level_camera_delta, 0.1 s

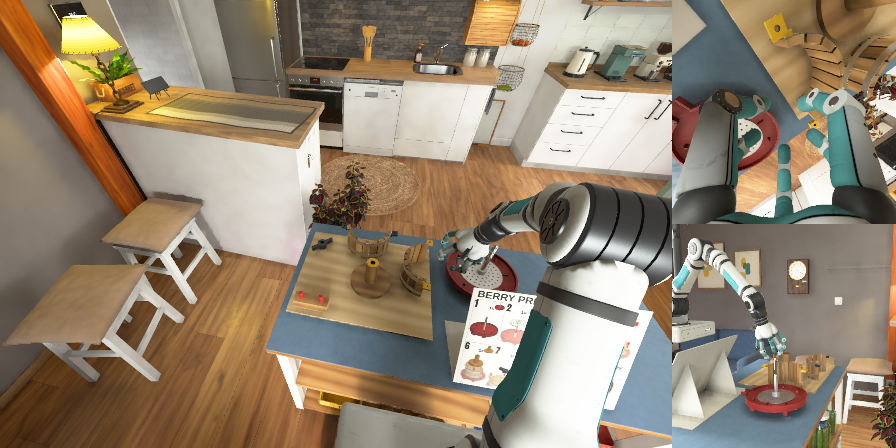R 388 695 577, -20 94 28, 15 -25 96, 62, tips 0 -39 147, 37 -12 146, 23 31 147, -23 32 147, -37 -12 146. Base. Camera 877, 0 69 73, 100 0 0

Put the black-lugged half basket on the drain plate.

R455505522501463497501t500501500i501500500m500500500r500499500l500500500 B500500500
